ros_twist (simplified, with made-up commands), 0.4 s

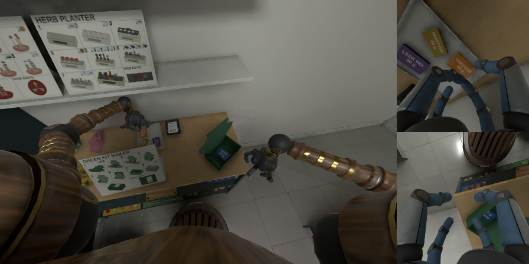R 408 -300 212, 0 0 -100, 71 71 0, 80, tips 0 -50 179, 50 0 179, 0 50 179, -50 0 179. L 721 544 82, 0 0 -100, -39 92 0, 85, tips 0 52 179, 8 0 164, 0 -52 179, -7 0 164. Base. Head 5 55. Camera 109 7 966, 57 5 -82, 9 -100 0

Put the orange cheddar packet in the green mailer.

right_twist: {linear: {x: -0.001, y: 0.000, z: 0.000}, angular: {x: 0.00, y: 0.00, z: 0.00}}
right_gripper: {position: 0.079}
right_thumb: {thumb_x: 0.000, thumb_y: 0.000, thumb_z: 0.000}
right_index: {index_x: 0.000, index_y: 0.000, index_z: 0.000}
right_middle: {middle_x: 0.000, middle_y: 0.000, middle_z: 0.000}
right_ring: {ring_x: 0.000, ring_y: 0.000, ring_z: 0.000}
left_twist: {linear: {x: 0.001, y: -0.013, z: -0.041}, angular: {x: 0.00, y: 0.00, z: -0.02}}
left_gripper: {position: 0.085}
left_thumb: {thumb_x: 0.000, thumb_y: 0.000, thumb_z: 0.000}
left_index: {index_x: 0.000, index_y: 0.000, index_z: 0.000}
left_middle: {middle_x: 0.000, middle_y: 0.000, middle_z: 0.000}
left_ring: {ring_x: 0.000, ring_y: 0.000, ring_z: 0.000}
cmd_vel: {linear: {x: 0.000, y: 0.000}, angular: {z: 0.000}}
head: {pan: 0.00, tilt: 0.00}
